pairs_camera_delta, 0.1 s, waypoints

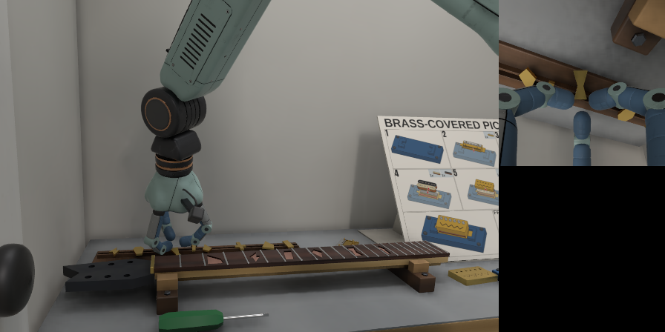R -135 141 668, -9 90 42, -100 -7 -6, 17, tips 0 -17 132, 14 8 132, -14 8 133. Base. Camera 1157, 3 -99 -16

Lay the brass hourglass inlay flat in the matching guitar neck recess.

position x=+0 y=+0 z=-1 rotation rx=+0.1 ry=+0.0 rz=+0.1 grip=-2 thumb thumb_x=+0 thumb_y=+1 thumb_z=-1 index index_x=-1 index_y=-1 index_z=-1 middle middle_x=+1 middle_y=-1 middle_z=-1 | base forward=+0 left=+0 turn_left=+0.0
